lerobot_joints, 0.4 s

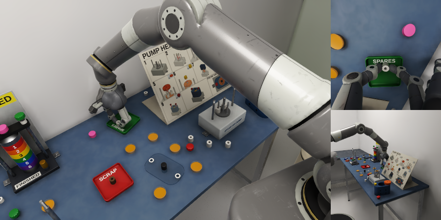R joints -18 65 12 63 -30 60 -14, 708 295 29, 3 2 -100, 87 50 4, 16, tips 0 -21 176, 30 124 158, 0 18 177, -30 124 158. Torso joints 858. Base. Camera -13 329 703, 70 -23 -68, -37 -92 -7
{"j1.pos": -17.8, "j2.pos": 65.1, "j3.pos": 12.4, "j4.pos": 63.2, "j5.pos": -30.1, "j6.pos": 59.6, "j7.pos": -14.2, "grip.pos": 10, "thumb_x.pos": 0.0, "thumb_y.pos": -21.3, "thumb_z.pos": 175.7, "index_x.pos": 30.3, "index_y.pos": 123.9, "index_z.pos": 157.6, "middle_x.pos": 0.0, "middle_y.pos": 17.6, "middle_z.pos": 177.5, "ring_x.pos": -30.3, "ring_y.pos": 123.6, "ring_z.pos": 157.9, "t1.pos": 857.8, "forward.pos": 0.0, "left.pos": 0.0, "turn_left.pos": 0.0}

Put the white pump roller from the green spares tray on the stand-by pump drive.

{"j1.pos": -17.8, "j2.pos": 64.8, "j3.pos": 12.4, "j4.pos": 63.6, "j5.pos": -30.1, "j6.pos": 59.5, "j7.pos": -14.1, "grip.pos": 0, "thumb_x.pos": 0.0, "thumb_y.pos": -0.4, "thumb_z.pos": 167.3, "index_x.pos": 30.3, "index_y.pos": 111.9, "index_z.pos": 167.0, "middle_x.pos": 0.0, "middle_y.pos": -11.7, "middle_z.pos": 164.1, "ring_x.pos": -30.3, "ring_y.pos": 112.0, "ring_z.pos": 167.0, "t1.pos": 857.8, "forward.pos": -0.2, "left.pos": 0.0, "turn_left.pos": 0.0}
